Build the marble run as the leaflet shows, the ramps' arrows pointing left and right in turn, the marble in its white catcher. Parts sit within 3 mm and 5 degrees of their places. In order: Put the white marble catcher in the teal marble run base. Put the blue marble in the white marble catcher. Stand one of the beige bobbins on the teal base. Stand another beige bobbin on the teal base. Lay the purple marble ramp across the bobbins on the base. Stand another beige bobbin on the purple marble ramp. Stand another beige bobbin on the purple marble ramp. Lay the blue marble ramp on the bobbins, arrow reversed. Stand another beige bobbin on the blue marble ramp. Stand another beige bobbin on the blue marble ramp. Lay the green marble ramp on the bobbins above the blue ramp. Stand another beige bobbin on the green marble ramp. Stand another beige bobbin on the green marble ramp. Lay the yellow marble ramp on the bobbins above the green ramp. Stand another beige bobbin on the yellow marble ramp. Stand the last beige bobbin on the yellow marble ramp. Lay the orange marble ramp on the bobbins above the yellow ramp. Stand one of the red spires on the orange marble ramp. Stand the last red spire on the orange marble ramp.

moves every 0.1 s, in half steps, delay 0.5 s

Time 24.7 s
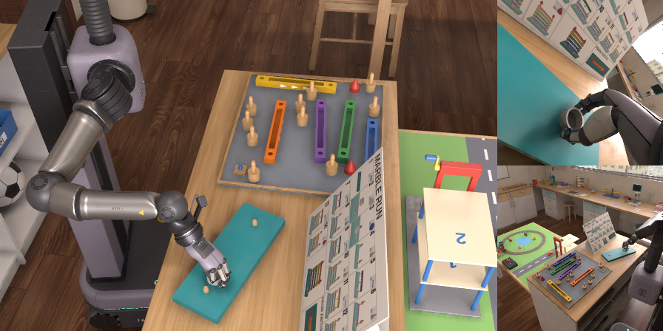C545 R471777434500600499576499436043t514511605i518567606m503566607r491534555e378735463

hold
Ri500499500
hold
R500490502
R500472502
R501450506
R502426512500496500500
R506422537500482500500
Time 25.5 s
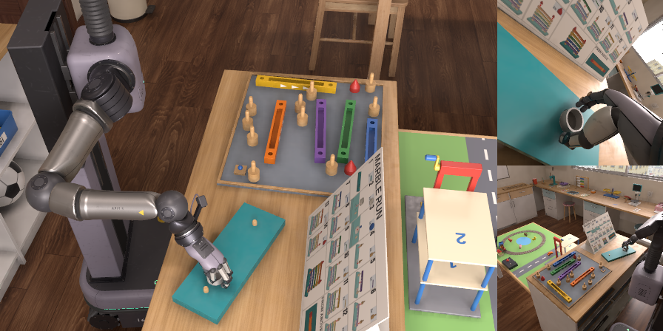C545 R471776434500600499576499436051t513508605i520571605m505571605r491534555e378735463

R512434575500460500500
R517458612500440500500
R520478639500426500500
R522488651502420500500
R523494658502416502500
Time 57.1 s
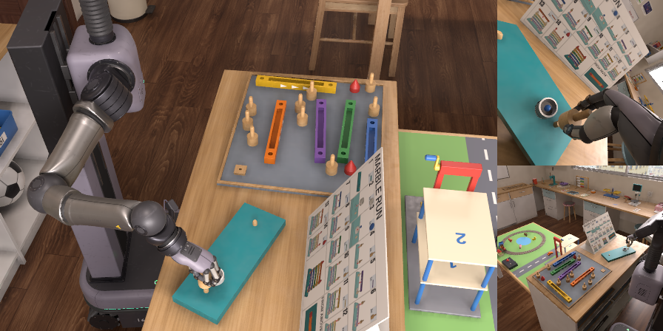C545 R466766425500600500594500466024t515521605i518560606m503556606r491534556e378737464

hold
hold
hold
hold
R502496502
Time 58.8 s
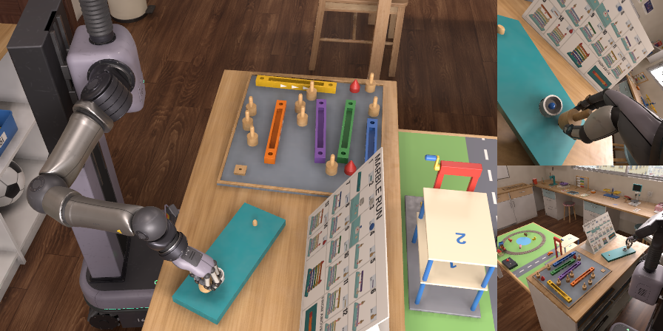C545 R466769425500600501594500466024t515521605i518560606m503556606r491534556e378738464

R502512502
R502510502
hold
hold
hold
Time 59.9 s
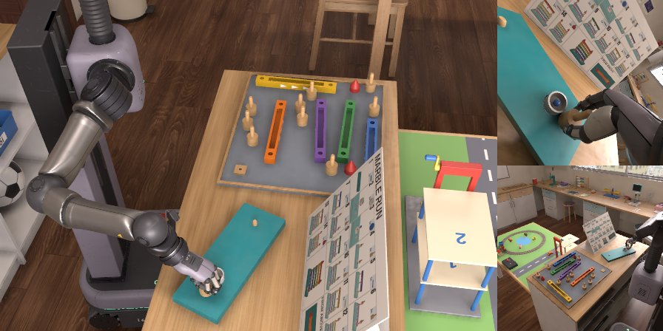C545 R466773425500600501594500466025t515520605i518559606m503556605r491534556e377738464

R502480502t499493499i501507499m502508499
R502460502i502504499
R503434505t499498500i502501500m502504500e511496494
R506418513500502500500
R518420541500504500500t499500500i501499500
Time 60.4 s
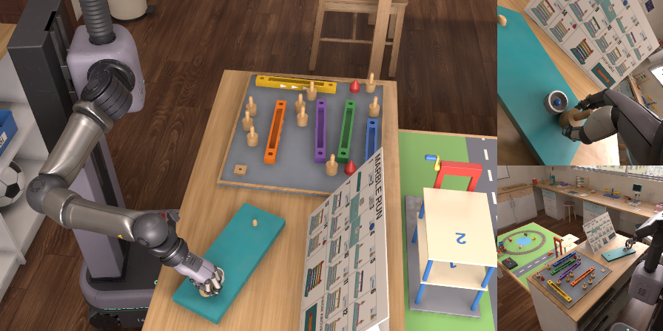C545 R466774425500600501594500466034t514516605i517564606m502561606r491534556e377738464

R532434576500508500500m501500500
R547460611500512500500
R558480633500516500500
R562494644500518500500
R565498650500518500500
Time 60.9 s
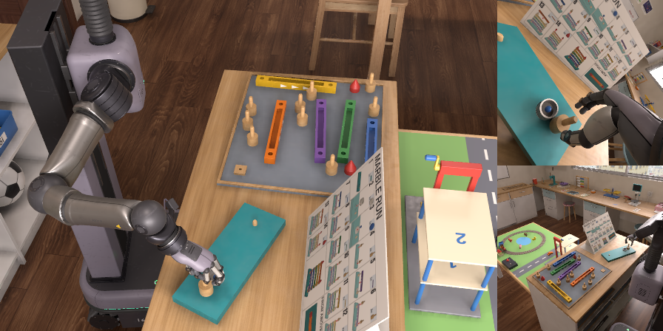C545 R467761427500600501594500465044t513511605i520568606m505567605r491534556e379737463

R565500650500518500500
R565500650500518500500
R563500650500518500500
R563500650500518500500
R563500650500516498500
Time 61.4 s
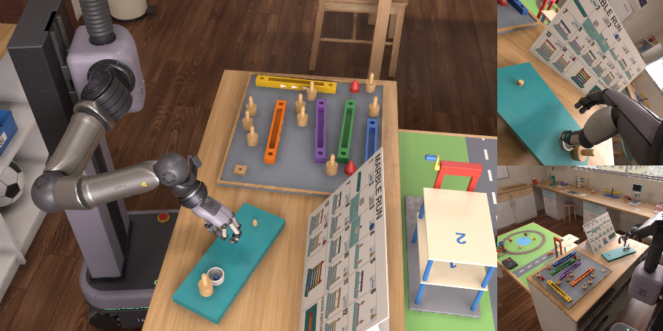C545 R478756454500600500589500455043t513511604i520567605m505567605r491534556e385732460

R565500650500516498500
R565500650500518498500
R563500650502518500500
R563500650502518500500
R563498650500518500500
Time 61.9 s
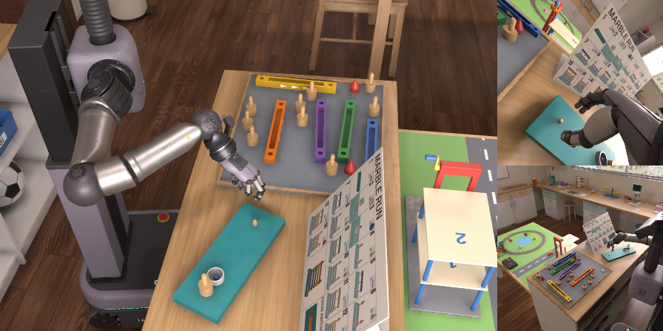C545 R492756487500600500583500444043t513511604i520567605m505567605r491534556e411721457

R563498652500518498500e635466621
R563498652500516498500e620478635
R563500652500516500500e605492642
R561500651500516500500e588498650
R559500649500516500500e570504655
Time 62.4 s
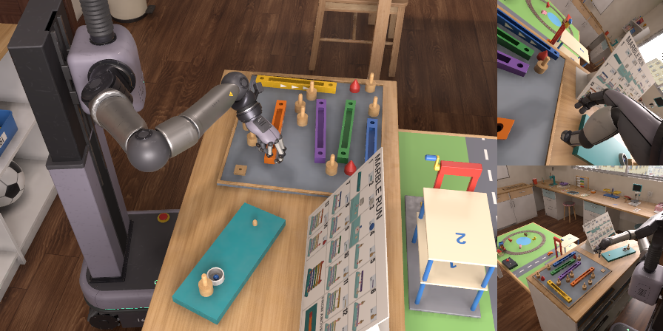C545 R506757519500600500574500433043t513511604i520567605m505567605r491534556e445706472

R556502643500516498500e554512656
R551508628500514498500e536518643
R542514606500512498500e522522627
R529524573e512524591
R517532545500504498500
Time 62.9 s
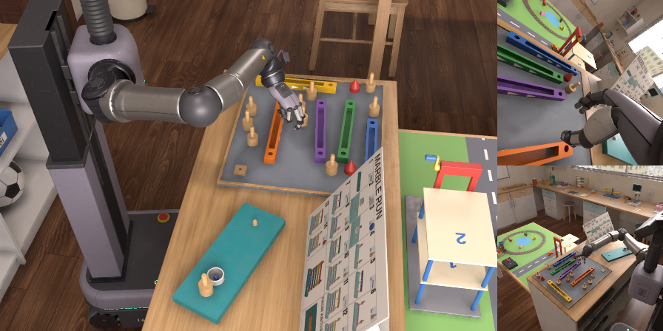C545 R520757551499600500565500424043t513511604i520567605m505567605r491534556e468704503

R509530522
R503522509
hold
hold
hold
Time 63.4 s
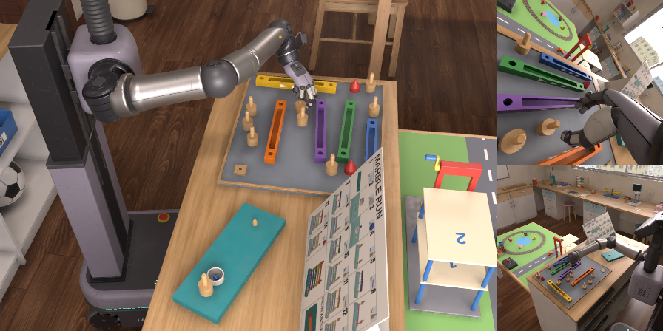C545 R529761572499600499558500419043t513511604i520567605m505567605r491534556e473708528

hold
hold
hold
R496498499
hold
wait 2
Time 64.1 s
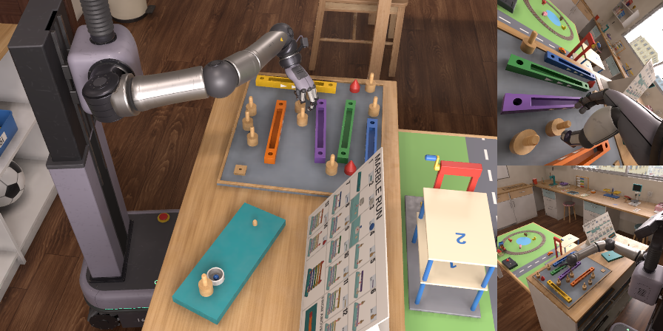C545 R529764573500600500558500419043t513511604i520567605m505567605r491534556e473710530

R494516499
R492532499
R492552499
R494560499
R496558501e502534500
R498546502
R498526502
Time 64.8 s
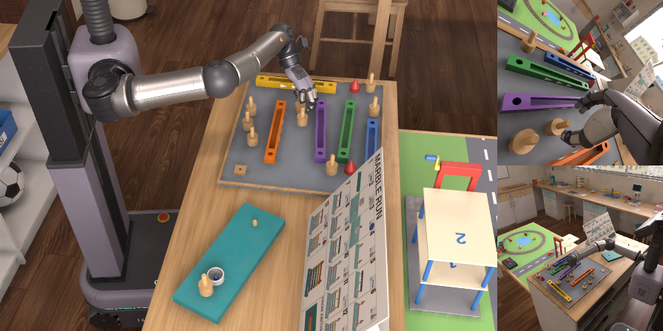C545 R529765572500600500558500419043t513511604i520567605m505567605r491534556e473711529

hold
hold
hold
Rt501506500i498494500m498494500
Rt501511500i498492500m498492501
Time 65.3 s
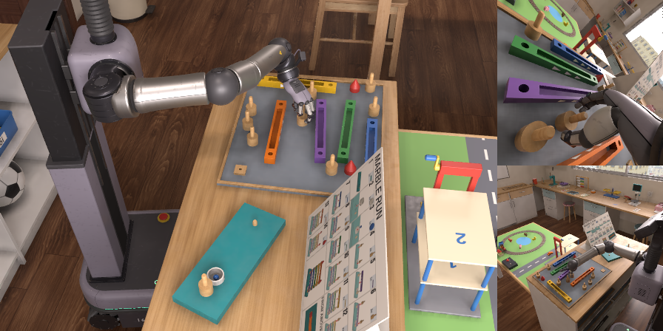C545 R528777572500600500558500419043t513511604i520567605m505567605r491534556e474717529

Ri498492500m498492500
Ri499493500m499493500
Rt501506500i499492500
Rt501509499i499491499
Rt501513498i500490498m501496499
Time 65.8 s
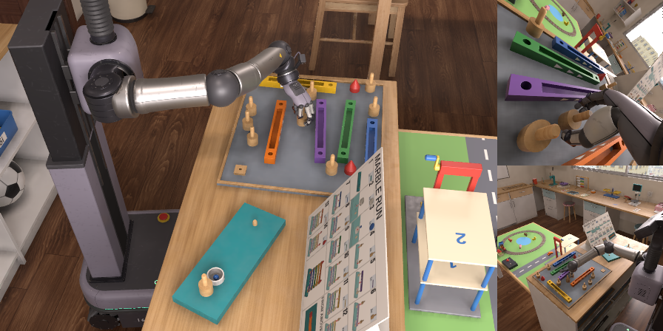C545 R528777572500600500558500419034t513516605i519562605m504563605r491534556e474717529

Rt502516497i500491498m501495499
Rt502518496m501494498
Rm501493498
hold
hold
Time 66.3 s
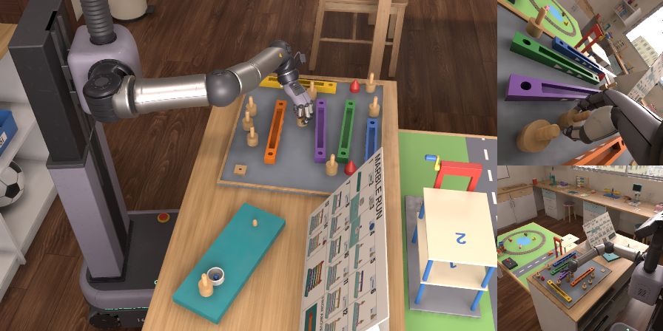C545 R528777572500600500558500419026t514519605i517559606m503557606r491534556e474717529

R500484502
R500464502
R500436502
R496418499
R493412491500498500500e497460483
R490420476500496500500
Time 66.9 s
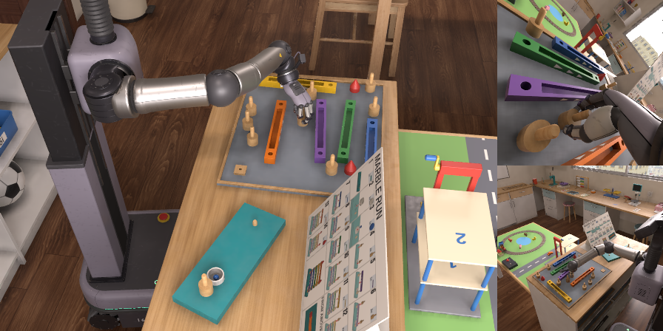C545 R528777572500600500558500419025t514520605i518559606m504556606r491534556e474716529

R479438444500490500500
R467456412500486500500
R456474380500480500500e468478357
R449488362500478500500e452488344
R446496356500476502500e434500340
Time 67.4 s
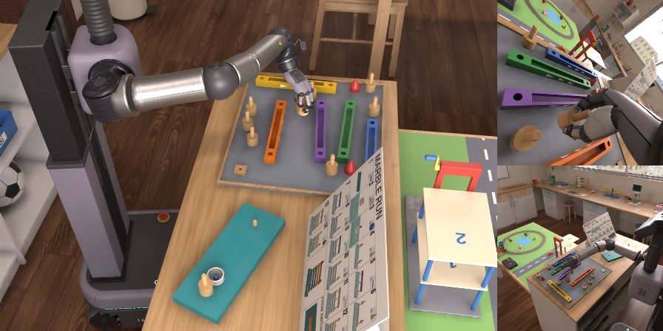C545 R528763572500600500559500419025t514520606i518559606m504556606r491534556e473708526

R444498355500474502500e417504347
R446498356500474502500e402514355
R446498354500474500500
R446498354500476500500
R444500353500476500500
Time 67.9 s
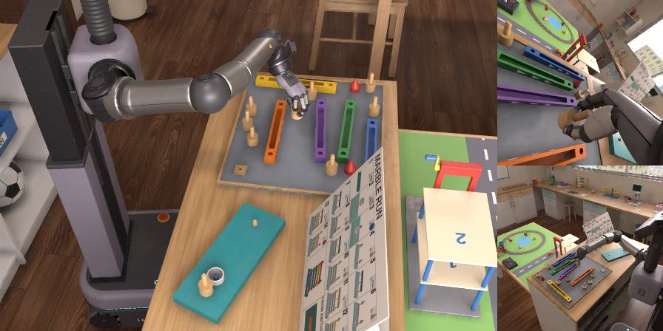C545 R521756549501600500569500427025t514520606i518559606m504556606r491534556e465703497

R446498356500476502500
R446498356498474502500
R448500358498476502500
R449502362498476500500
R456508380500480500500
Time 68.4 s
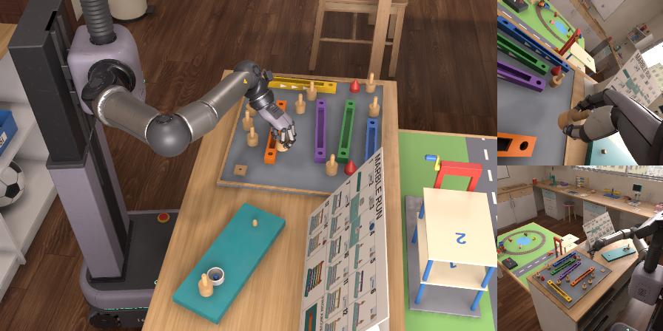C545 R509756517500600500581500442025t514520606i518559606m504556606r491534556e440708468

R463516399500482500500
R473526429500488500500
R482532450498492500500
R490538474
R496536489
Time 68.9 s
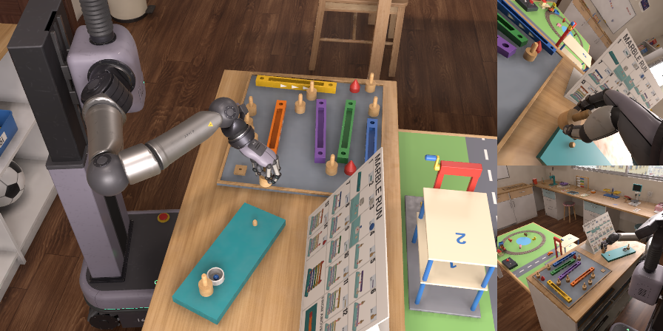C545 R498756486500600500591500458025t514520606i518559606m504556606r491534556e410721457

R498526498
hold
hold
hold
hold
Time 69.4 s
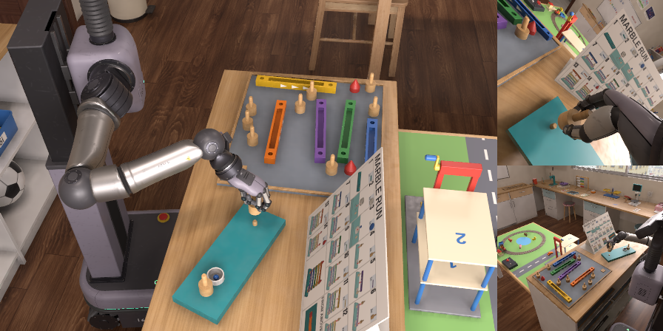C545 R493762473500600500594500465025t514520606i518559606m504556606r491534556e400727457

R502498502500498500500
R502500502
R501510504
R499520506
R499522504
R499516504
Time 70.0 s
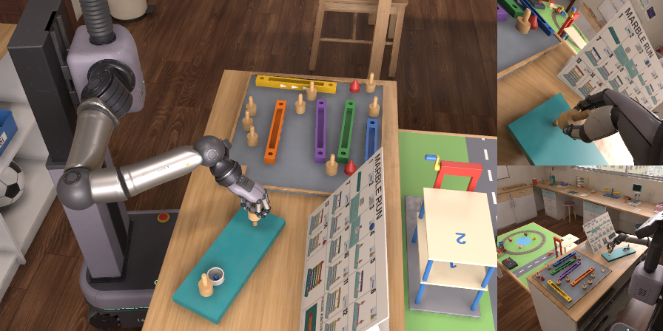C545 R493765472500600500594500465025t514520606i518559606m504556606r491534556e399727457

R502508502
hold
hold
hold
hold
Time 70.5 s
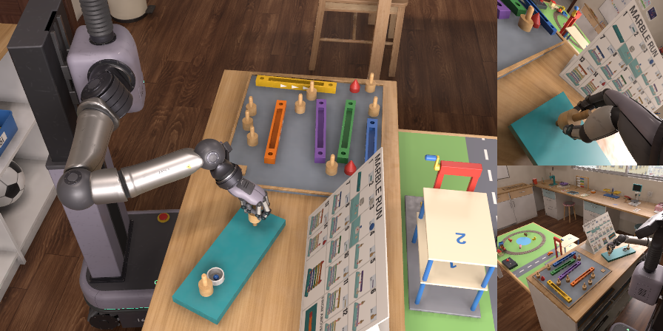C545 R493768473500600500594500466025t514520606i518559606m504556606r491534556e399727457

hold
hold
R502500502
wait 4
R498500502
R498504502
R498508502
R500510502
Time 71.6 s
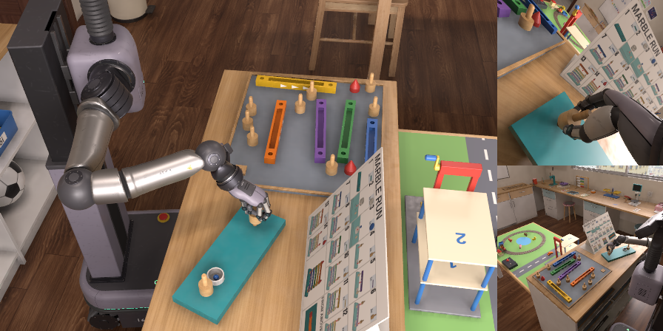C545 R494769473500600500594500466025t514520606i518559606m504556606r491534556e400727457

R500512502
R500514502
R500514502
R500514502
R500512502
R500510502
hold
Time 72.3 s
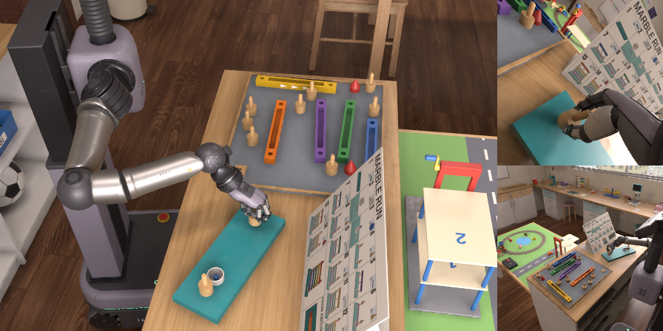C545 R493771473500600500594500466025t514520606i518559606m504556606r491534556e399727457

hold
R500498502t498505498m499499499
Rt498507497m498498498
Rt498510496
Rt500514495m498497498
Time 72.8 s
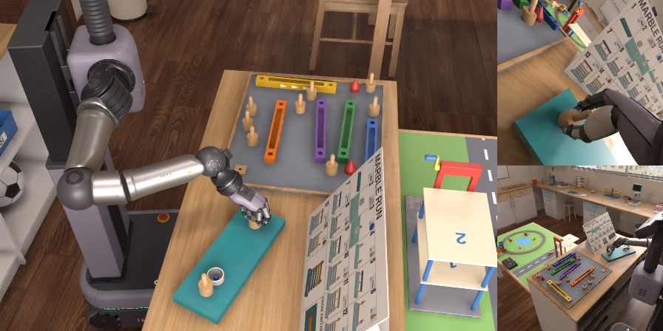C545 R493773473500600500594500466025t514520605i518559606m504556606r491534556e399727457

R500498502t501517495m500497499
Rt502520495m501496499
Rt501509499i500495499m501498500
Rt500499500i500499500m500499500
Rt500497500i499500500m499501500
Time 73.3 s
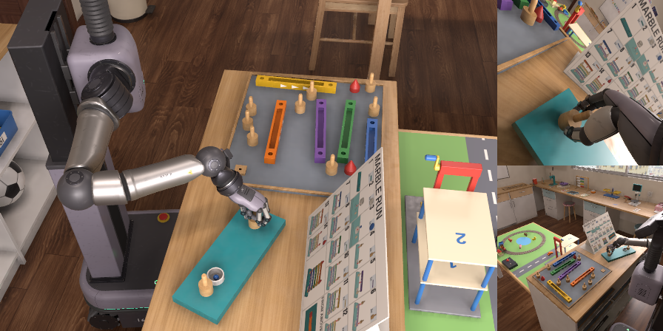C545 R493773473500600500594500466025t512520604i518559606m502556605r491534556e399727457

Rt500496500i499502500m499503500
Rt500496500i499503500m499504500
Rt500493500i500509499m501508500
R500490502t500495500i501507499m502507500
R500474502i502504499m503505500
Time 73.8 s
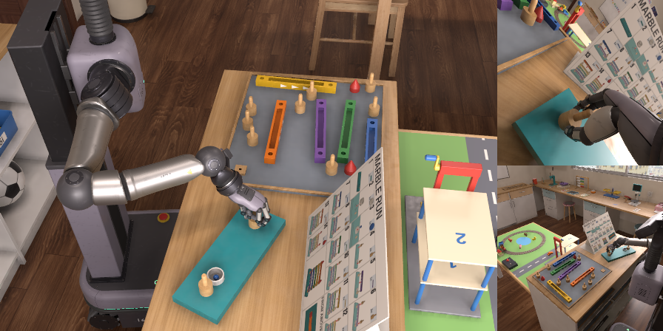C545 R493773473500600500594500466027t512519604i518560607m501557605r491534556e399727457

R502450502t501499500m503503500
R503428505i501499500
R512422524500498500500i501499500
R528430553500496500500
R547450586500494500500
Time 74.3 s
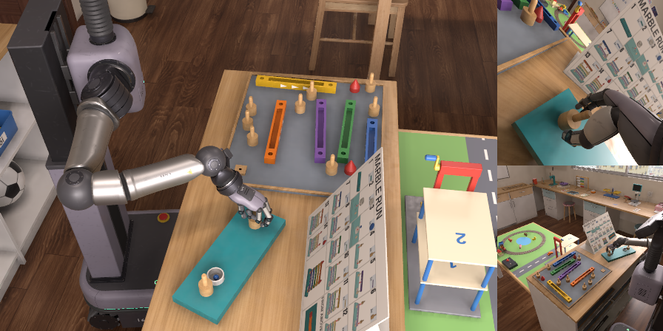C545 R493772473500600500594500466042t512512604i518568606m503566605r491534556e399727457

R561470613500492500500
R570488631500490500500
R573498637500488500500
R575502640500488500500
R575502640500488500500
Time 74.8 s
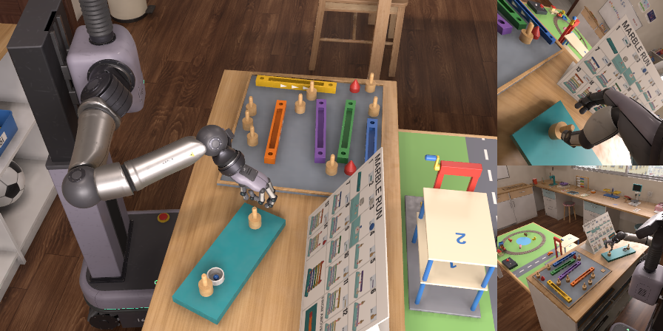C545 R497758480500600500595500467043t513512604i520567606m505567605r491534556e407723457

R573500639500488500500e624460572
R573500641500488500500
R573500641502488500500
R573500641502488498500
R571502637500488498500
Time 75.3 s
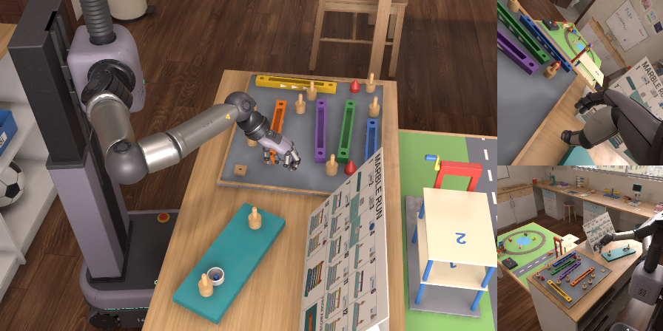C545 R513757509500600500597500475043t513512604i520567606m505567605r491534556e434709464

R570502635500488498500e581498612
R563506624500490498500e568506608
R554512608500492498500e554516596
R542520582500494498500
R526528553500494498500
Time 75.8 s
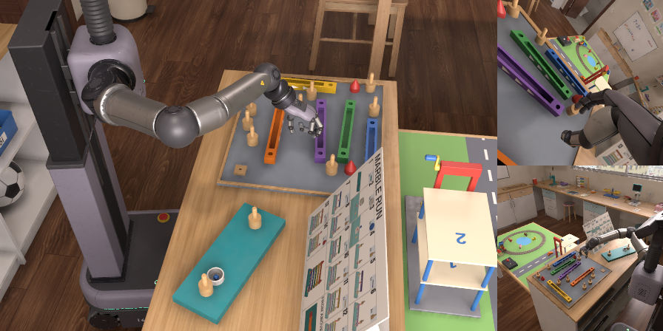C545 R529757539499600500599501484043t513512604i520567606m505567605r491534556e457703485

R514532529
R504526513
R501516504
hold
hold
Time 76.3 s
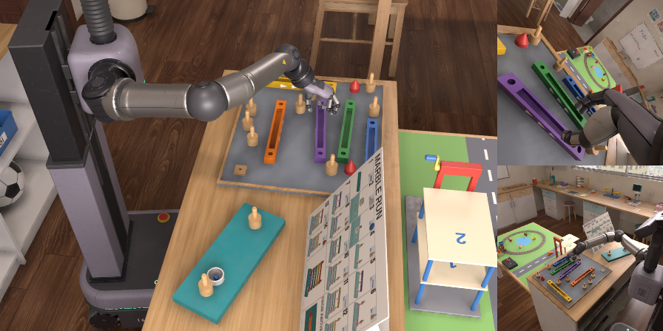C545 R541761560499600500599501490043t513512604i520567606m505567605r491534556e469706505

hold
hold
hold
R496498501
hold
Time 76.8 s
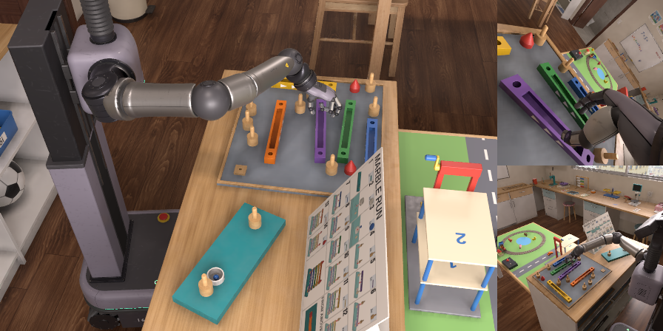C545 R542764561500600500600500491043t513512604i520567606m505567605r491534556e470707506

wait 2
R497516504
R497534504
R495556503
R498566502
R497562504e505534505
R498550502
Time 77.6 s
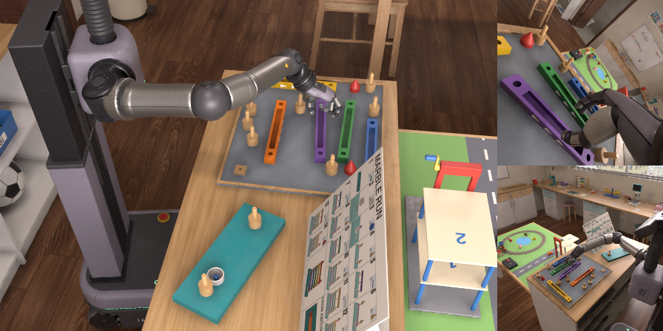C545 R541765561500600500600500491043t513512604i520567606m505567605r491534556e469708506

R498528502
hold
hold
hold
Rt501506500i498494500m499494500
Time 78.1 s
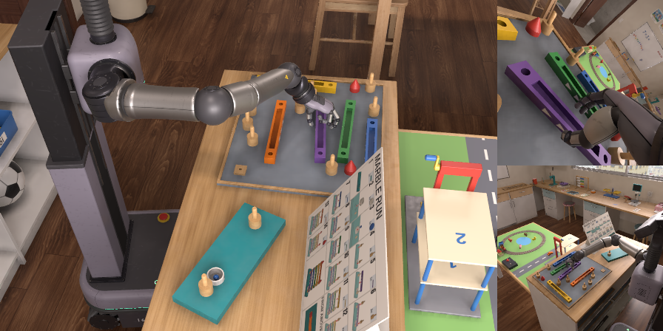C545 R541778562500600500600500491043t513512604i520567606m505567605r491534556e471713507

Rt501512501i498492501m498492501
Ri498492500m499492500
Rt501507500i499492500m500492500
Rt501507499i499492499m500492499
Rt501510498i500489498m500491499
Rt501514497m500490498
